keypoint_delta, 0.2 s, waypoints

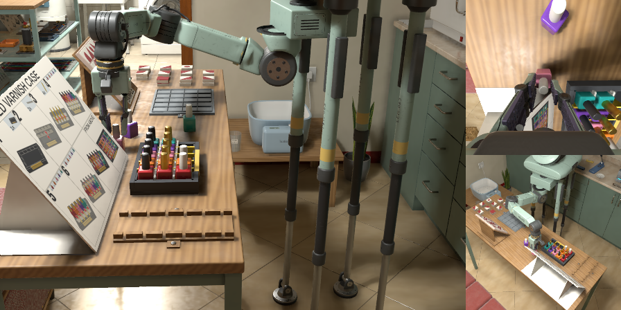R -283 495 1299, 0 100 0, 100 0 3, 27. Base. Camera 562, 0 40 92, 100 -1 0

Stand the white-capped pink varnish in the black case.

R500499500520501501480501499
